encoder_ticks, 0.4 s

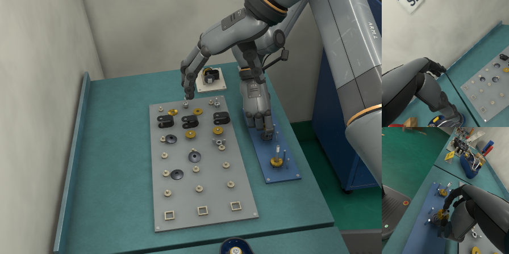R joints 26 65 -57 120 84 -51 -38, 388 -133 48, -13 -2 -99, 7 100 -3, 12, tips 17 26 108, 26 65 109, 6 45 65, -13 42 58. L joints 53 54 -40 137 49 -104 75, 498 92 368, 0 0 -100, -100 0 0, 96, tips 17 13 122, 29 -106 123, 6 -107 125, -18 -107 121. Torso joints 744. Camera 516 642 753, 7 -75 -66, -100 -1 -8
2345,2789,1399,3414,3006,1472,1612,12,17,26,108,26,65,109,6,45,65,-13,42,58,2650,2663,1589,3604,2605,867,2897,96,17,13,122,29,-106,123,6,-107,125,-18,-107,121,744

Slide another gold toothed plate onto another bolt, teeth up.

2322,2773,1383,3394,2965,1510,1592,0,17,29,106,25,59,107,6,45,65,-13,41,59,2649,2663,1589,3604,2605,867,2896,96,17,13,122,29,-106,123,6,-107,125,-18,-107,121,744
